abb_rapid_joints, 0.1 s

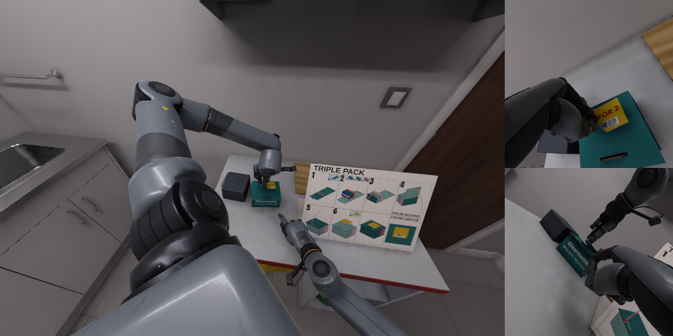R joints 53 17 -98 84 -49 -20 103, 385 256 50, 27 45 -85, 20 84 51, 0, tips 36 77 95, 29 110 120, 6 40 65, -13 37 59. L joints 37 103 -64 113 -125 67 -72, 417 469 110, -4 -4 -100, -36 -93 5, 0, tips 17 -39 123, 24 -50 125, 6 -54 122, -14 -43 56. Torso joints 752. Base. Head 57 43. Camera 96 70 672, 40 61 -68, 84 -55 0
T_ROB_R: MoveAbsJ [53.3,17.4,-98.4,83.7,-48.9,-20.1,103.2], vmax, fine, tool0;
T_ROB_R: g_MoveTo 0.0;
T_ROB_R: Set_thumb [35.6,77.4,94.7];
T_ROB_R: Set_index [29.5,109.6,120.3];
T_ROB_R: Set_middle [5.6,39.9,64.8];
T_ROB_R: Set_ring [-13.0,37.2,59.5];
T_ROB_L: MoveAbsJ [37.4,102.8,-64.2,113.0,-124.6,66.6,-72.5], vmax, fine, tool0;
T_ROB_L: g_MoveTo 0.0;
T_ROB_L: Set_thumb [17.2,-39.5,123.2];
T_ROB_L: Set_index [23.7,-50.1,124.8];
T_ROB_L: Set_middle [5.6,-54.2,121.6];
T_ROB_L: Set_ring [-13.6,-42.9,56.3];
Set_torso [751.6];
Set_base [0.0,0.0,0.0];
Set_head [56.7,42.7];

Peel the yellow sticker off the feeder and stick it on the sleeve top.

T_ROB_R: MoveAbsJ [53.1,17.4,-98.3,83.6,-49.2,-19.8,103.3], vmax, fine, tool0;
T_ROB_R: Set_thumb [35.6,77.5,94.7];
T_ROB_R: Set_index [29.6,109.8,120.3];
T_ROB_R: Set_middle [5.6,39.9,64.7];
T_ROB_R: Set_ring [-13.1,37.1,59.6];
T_ROB_L: MoveAbsJ [37.2,103.1,-64.2,113.3,-124.8,66.1,-72.7], vmax, fine, tool0;
T_ROB_L: Set_thumb [20.3,-52.9,118.8];
T_ROB_L: Set_index [22.8,-40.5,121.6];
T_ROB_L: Set_middle [5.6,-51.9,120.6];
T_ROB_L: Set_ring [-13.5,-43.0,56.2];
